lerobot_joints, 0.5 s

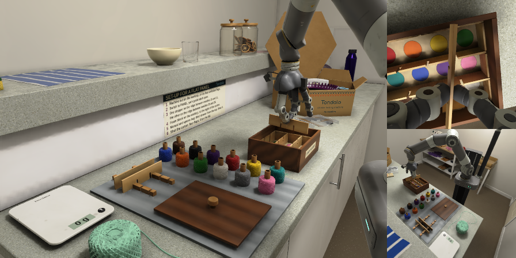R joints 35 36 -36 92 2 65 26, 328 -534 138, -5 -8 -100, -50 -86 10, 0, tips 0 -13 175, 30 95 176, 0 9 178, -30 96 176. Torso joints 804. Base. Camera 285 567 442, 33 -89 -31, -94 -35 -1
{"j1.pos": 34.9, "j2.pos": 36.3, "j3.pos": -36.4, "j4.pos": 92.4, "j5.pos": 1.8, "j6.pos": 65.0, "j7.pos": 26.4, "grip.pos": 0, "thumb_x.pos": 0.0, "thumb_y.pos": -12.5, "thumb_z.pos": 175.3, "index_x.pos": 30.3, "index_y.pos": 94.6, "index_z.pos": 176.1, "middle_x.pos": 0.0, "middle_y.pos": 9.4, "middle_z.pos": 177.7, "ring_x.pos": -30.3, "ring_y.pos": 95.8, "ring_z.pos": 176.2, "t1.pos": 803.9, "forward.pos": 0.0, "left.pos": 0.0, "turn_left.pos": 0.0}

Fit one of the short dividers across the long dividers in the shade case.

{"j1.pos": 38.2, "j2.pos": 37.2, "j3.pos": -35.3, "j4.pos": 90.6, "j5.pos": 1.9, "j6.pos": 65.1, "j7.pos": 21.4, "grip.pos": 0, "thumb_x.pos": 0.0, "thumb_y.pos": -3.9, "thumb_z.pos": 171.8, "index_x.pos": 30.3, "index_y.pos": 95.1, "index_z.pos": 176.2, "middle_x.pos": 0.0, "middle_y.pos": -4.4, "middle_z.pos": 171.8, "ring_x.pos": -30.3, "ring_y.pos": 95.7, "ring_z.pos": 176.3, "t1.pos": 803.9, "forward.pos": 0.0, "left.pos": 0.0, "turn_left.pos": 0.0}
